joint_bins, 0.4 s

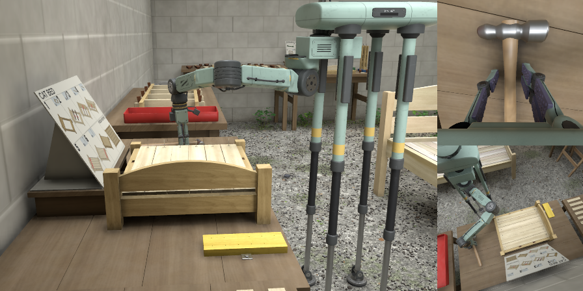R joints -36 99 101 102 -100 -78 -74, 703 -127 24, -6 -1 -100, -17 98 0, 45. Torso joints 595. Base. Camera 679 1655 489, -7 -96 -26, -100 8 -1

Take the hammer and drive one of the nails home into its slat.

128 128 128 128 128 128 126 11 128 128 128 128
